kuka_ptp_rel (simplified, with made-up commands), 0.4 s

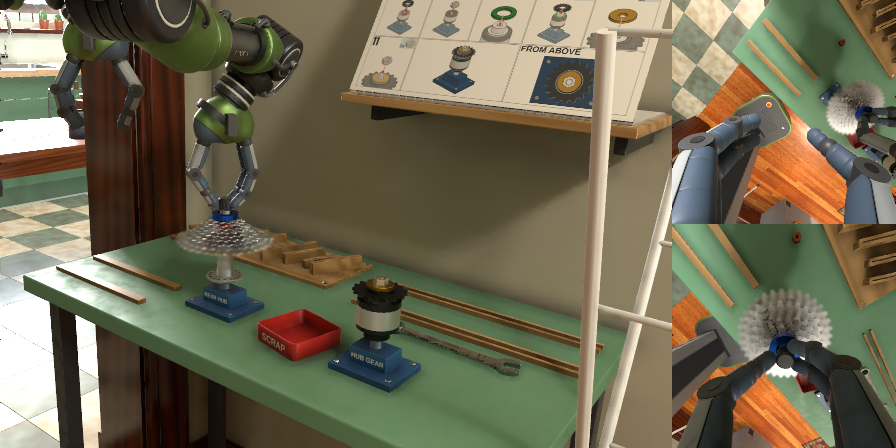R joints -34 41 45 30 -113 52, 521 144 174, 0 0 -100, 98 -21 0, 14, tips 0 -17 145, 12 12 147, -12 14 148. L joints 17 -15 140 30 -96 140, 373 255 285, 0 0 -100, 83 -56 0, 50, tips 0 34 145, 12 -33 147, -12 -33 146. Torso joints 823. Base. Camera 50 -757 435, 58 76 -28, 80 -60 5

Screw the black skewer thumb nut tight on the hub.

R: PTP_REL {A1 1.74, A2 -10.64, A3 18.25, A4 8.83, A5 19.51, A6 39.22}
R: GRIP(0.0)
R: SET_thumb({thumb_x 0.0, thumb_y 11.1, thumb_z -3.5})
R: SET_index({index_x 0.0, index_y -1.9, index_z -1.9})
R: SET_middle({middle_x 0.0, middle_y -8.0, middle_z -2.0})
L: PTP_REL {A1 0.09, A2 -0.01, A3 -0.02, A4 0.06, A5 -0.01, A6 -0.07}
L: GRIP(51.0)
